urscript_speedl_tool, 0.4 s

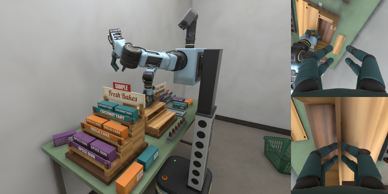R 17 403 1060, -2 100 3, 83 3 -56, 1, tips 18 -9 130, 19 8 129, -19 9 130, -19 -8 129. L -176 125 1029, 5 97 24, -98 0 18, 30, tips 19 23 131, 19 -23 131, -19 -23 131, -19 23 131. Base. Camera 532, 0 31 95, 100 0 0

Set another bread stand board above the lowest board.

speedl(in_tool([0.000, -0.001, 0.000, 0.00, 0.00, 0.00]), a=5) # right
rq_move(236) # right
set_thumb([0.000, -0.052, 0.020]) # right
set_index([0.000, 0.099, 0.070]) # right
set_middle([0.000, 0.104, 0.078]) # right
set_ring([0.000, -0.086, 0.048]) # right
speedl(in_tool([0.000, 0.000, 0.000, 0.00, 0.00, 0.00]), a=5) # left
rq_move(186) # left
set_thumb([0.000, 0.000, 0.000]) # left
set_index([0.000, 0.000, 0.000]) # left
set_middle([0.000, 0.000, 0.000]) # left
set_ring([0.000, 0.000, 0.000]) # left
set_base([0.000, 0.000, 0.000])
